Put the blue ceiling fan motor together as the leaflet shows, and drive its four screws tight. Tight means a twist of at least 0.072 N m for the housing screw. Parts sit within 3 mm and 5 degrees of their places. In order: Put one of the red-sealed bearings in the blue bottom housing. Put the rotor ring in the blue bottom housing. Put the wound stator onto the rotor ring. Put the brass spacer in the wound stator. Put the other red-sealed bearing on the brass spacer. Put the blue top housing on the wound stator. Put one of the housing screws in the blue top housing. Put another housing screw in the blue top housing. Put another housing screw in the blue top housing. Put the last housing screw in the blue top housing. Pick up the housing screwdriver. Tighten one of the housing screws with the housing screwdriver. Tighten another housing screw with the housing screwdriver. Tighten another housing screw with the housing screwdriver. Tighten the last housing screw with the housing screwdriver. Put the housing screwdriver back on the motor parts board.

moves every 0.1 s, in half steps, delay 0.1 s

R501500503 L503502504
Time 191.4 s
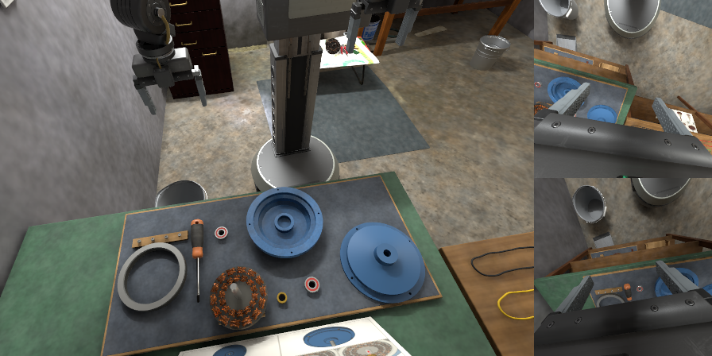C554 R444603377500600500598500521110e407516428 L558581397500600500598500521110e606494443

B500500495
B500500482
R499500506 L498502504 B500500463
B500500447
R494502508 L492500507 B500500437
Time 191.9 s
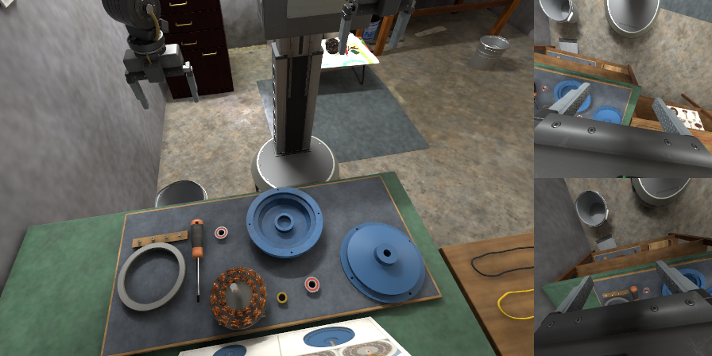C554 R435603383500600500599500514110e404516435 L552581395500600500599500514110e603494439

B500500433
B500500436
B500500443
L508502502 B500500457
B500500473
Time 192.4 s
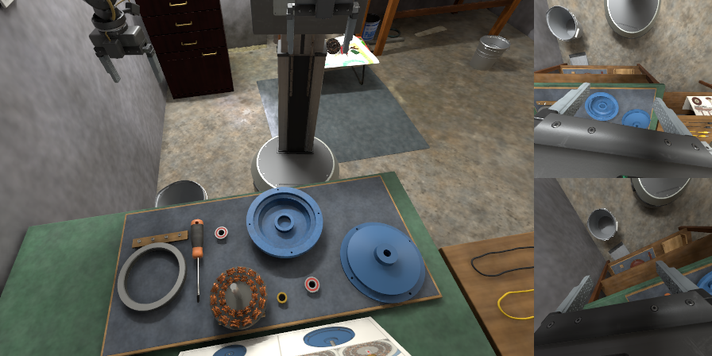C554 R408604409501600500600499492110e390516465 L524581395501600500600499492110e585494425

B502500489
R504500502 L505502503 B508500493
B519500487
R498504499 B531499477
R496506496 L496506496 B542499469
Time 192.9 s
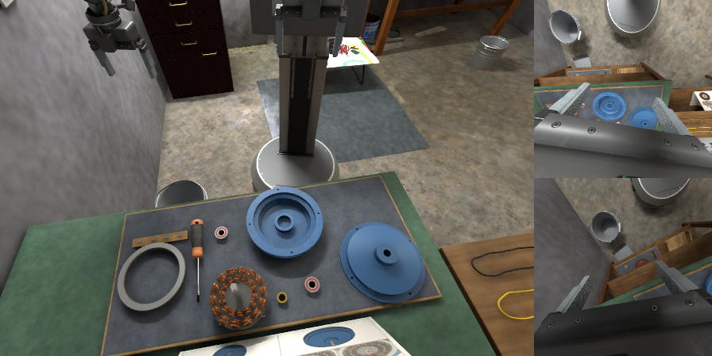C554 R404603412500600499599500486110e387516472 L519580391500600499599500486110e579494418

B551498463
R498504499 B559498458
B565497453
L497500505 B568497451
R497502501 B568497449
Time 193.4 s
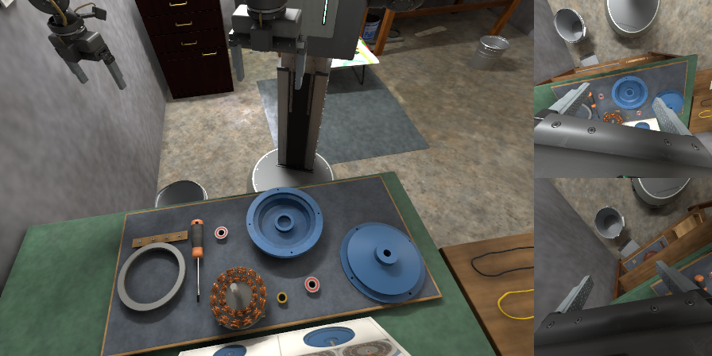C554 R385603403500600500596500471110e378516465 L495581365500600500596500471110e561494386

B568497451
B565497453
B560497457
B552498462
B543498469
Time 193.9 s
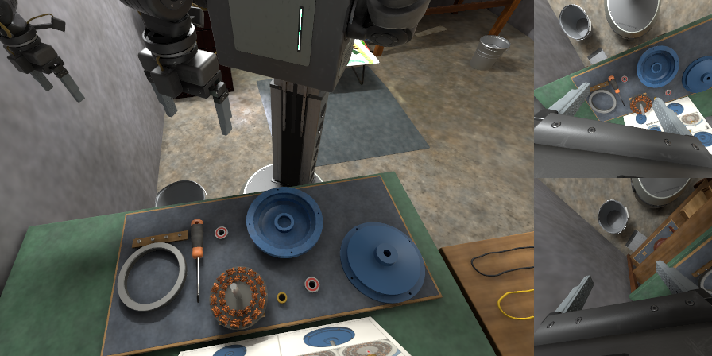C554 R361604395500600501589500455110e367516456 L463582339500600501589500455110e530495348

R505494512 B532499477
B522499485
R504498497 L506500496 B510499494
hold
R505496503
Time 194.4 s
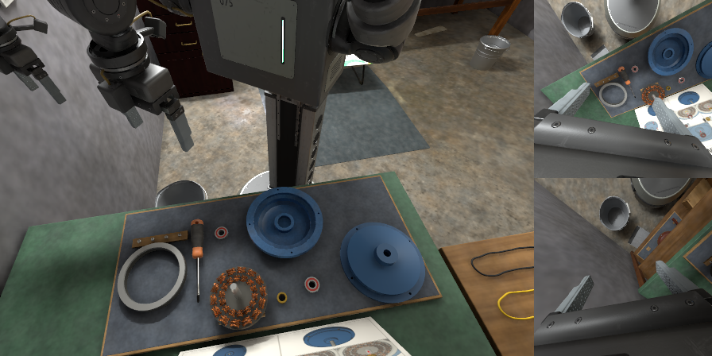C554 R353604394500600500587500450110e361516454 L451582332500600500587500450110e516495334

hold
hold
hold
hold
hold
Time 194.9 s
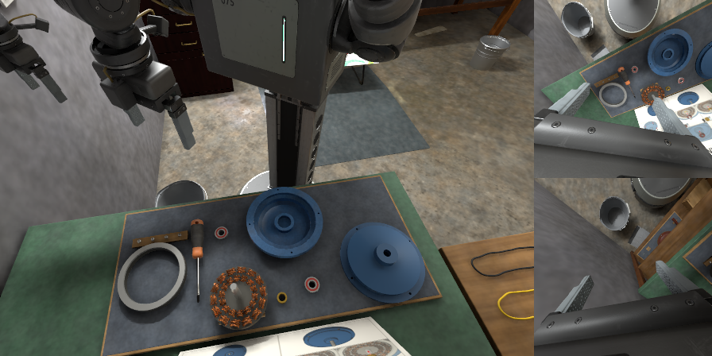C554 R353604395500600500587500450110e361516454 L452581333500600500587500450110e516495334

hold
hold
hold
hold
R500500500
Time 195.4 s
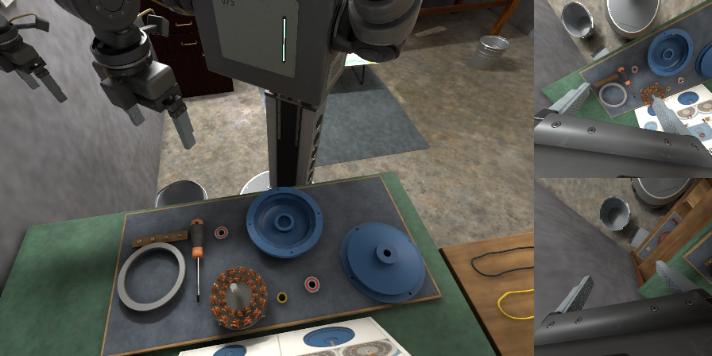C554 R353604395500600500587500450110e361516454 L452581333500600500586500450110e516495334

R498498504
R495498511
R491498518497498501500
R486498524e501502530
R483498529496496500500e503502535
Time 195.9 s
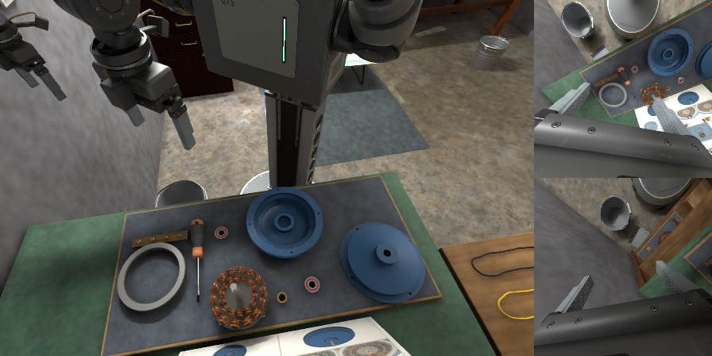C554 R352603397500600499587500450110e361516456 L452581333500600500586500450110e516495334

R483498534496496500500e504502540
R483502538496494500500e503508548
R483504543494494499500e503512553
R484508546495492497500e501518556
R486512549493492496500e503522562
